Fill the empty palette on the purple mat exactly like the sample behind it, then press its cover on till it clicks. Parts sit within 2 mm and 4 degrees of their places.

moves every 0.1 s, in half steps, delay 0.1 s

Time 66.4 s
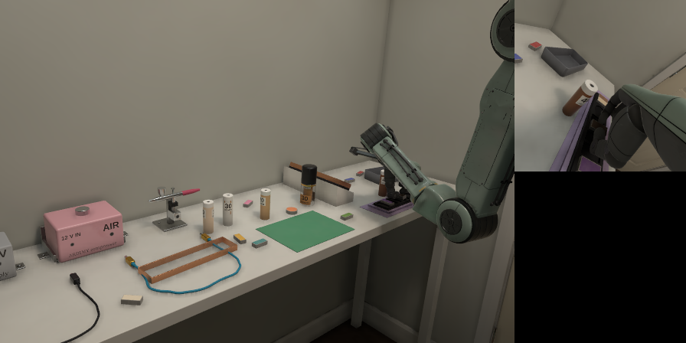C518 R617619567517598504579484558004t523539628i524570631m508554576r487552568e621594471

R503504501493500519500
R508506502494500520500
R508506502495500518500t500506498
R506506501498500511500
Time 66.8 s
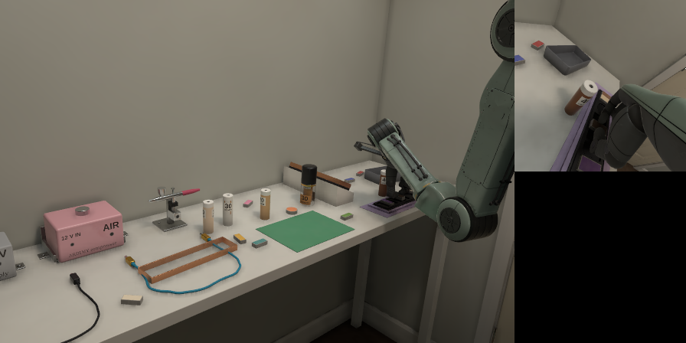C518 R617620567505600500581496559004t522539628i524570631m508554576r487552568e622594471

hold
hold
hold
hold
R499496498500500496500
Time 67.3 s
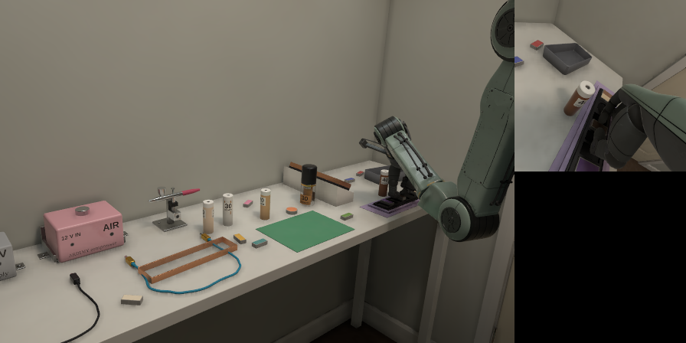C518 R617620567500600499581501559004t522539628i524570631m508554576r487552568e622594471

R499488498500500493500
R498486501504500488500
R496490500505498482500
R494496499505498478500
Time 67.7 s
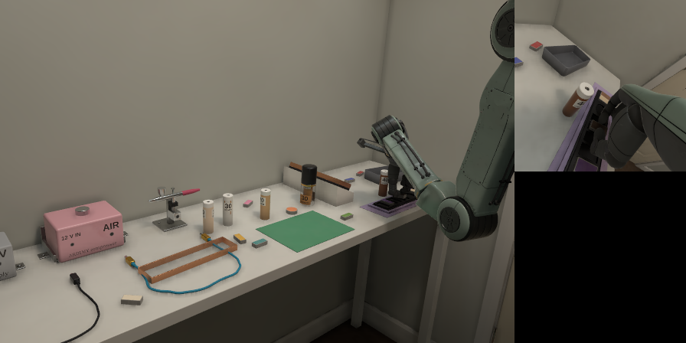C518 R617618567505600500581496559004t522539629i524569631m508554576r487552568e622594472

R497500499504500481500
R498500501502500489500
R500500500
hold
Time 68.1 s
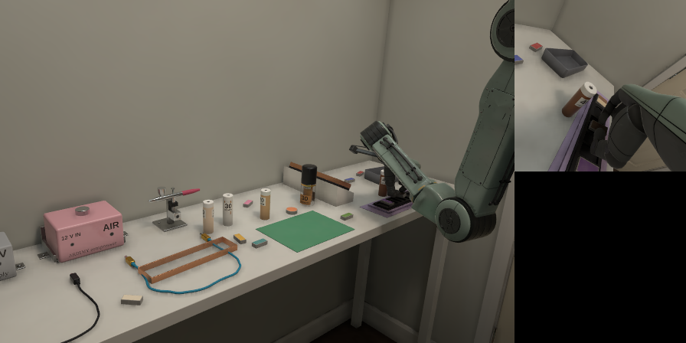C518 R617617568518598503579483559004t522539629i524569631m508554576r487552568e621594471

hold
hold
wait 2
R502504499503500501500
R502508499504502502500
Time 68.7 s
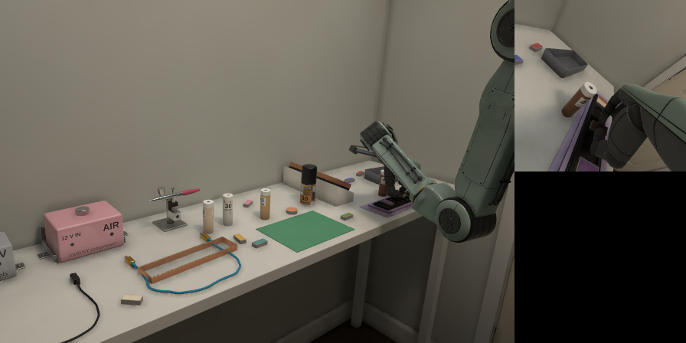C518 R617617567518598504579483559004t522539629i524569631m508554576r487552568e621594471

hold
R500504500
R496504500498500501500
R493502500499500506500
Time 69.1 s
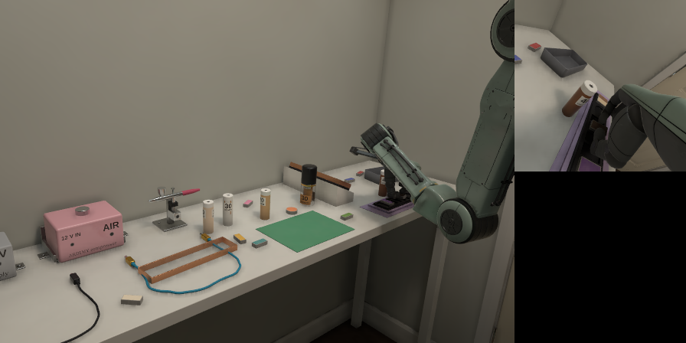C518 R617619567517598505580483558004t522539629i524569631m508554576r487552568e621595470

R497502499496500512500
R503506501495500518500
R506506501494500520500
R506506501495500518500
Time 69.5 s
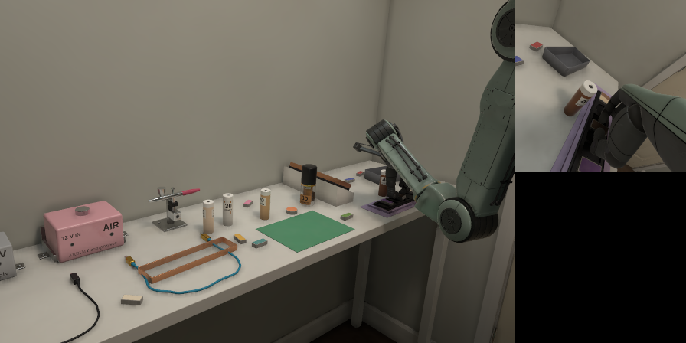C518 R617619568507600502581493558004t522539629i524570631m508554576r487552568e622594471

R504504499498500511500
hold
hold
hold
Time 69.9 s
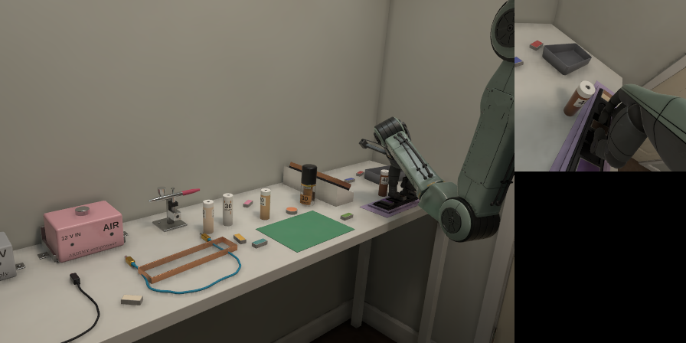C518 R617620568500600500581500559004t522539629i524570631m508554576r487552568e622594471

hold
Rt501503499i501496499
Rt501500500i500499500
Rt500499500i500501500
hold
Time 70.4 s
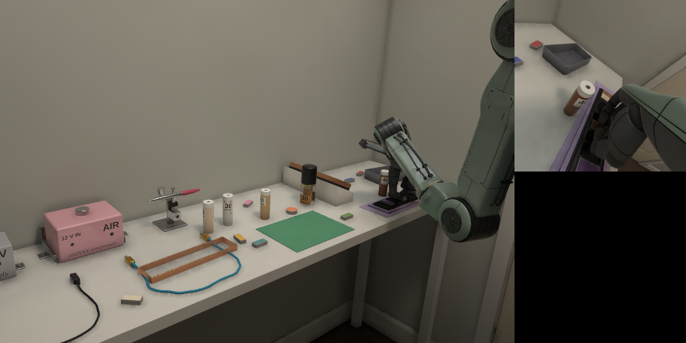C518 R617620568500600500581500559004t522539629i525570631m508554576r487552568e622594471

Rt500498500i500502500
Rt500498500i500502500
Rt500495500i499505500m500500501r500500501
Rt500496500i499506500m500499506r500498505
